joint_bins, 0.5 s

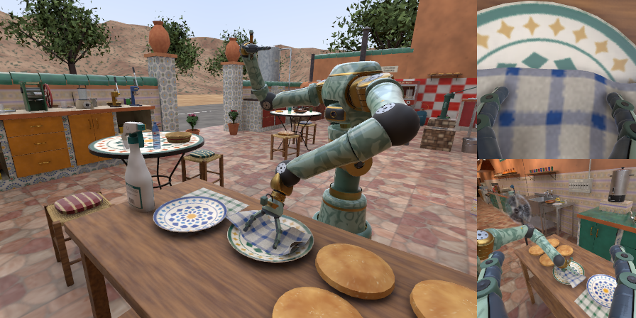R joints 75 33 -13 95 -55 82 -114, 367 -92 1306, -8 99 -7, 100 8 2, 83, tips 0 -50 96, 0 49 97. L joints 69 69 -100 99 -149 56 12, 413 369 816, 45 36 -81, 66 -75 4, 81, tips 0 47 96, 0 -44 97. Torso joints 385. Camera 509 889 1167, -8 -96 -28, -100 8 0

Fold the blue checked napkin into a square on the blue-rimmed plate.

128 128 128 128 128 128 128 255 128 128 128 128 128 128 128 129 127 128 129 130 123 241 128 127 128 128 128 128 128
